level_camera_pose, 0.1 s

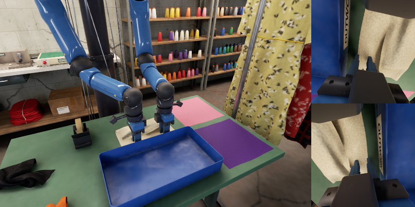R -91 527 595, 0 100 1, 42 0 -91, 24. L 37 528 655, 0 100 0, -42 0 91, 25. Base. Camera 548, 0 49 87, 100 1 0
R477632399500600501542500409024 L509632414500600500458500591025 B500500500

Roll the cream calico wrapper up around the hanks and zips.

R477632398 L510632414500600500458500591025
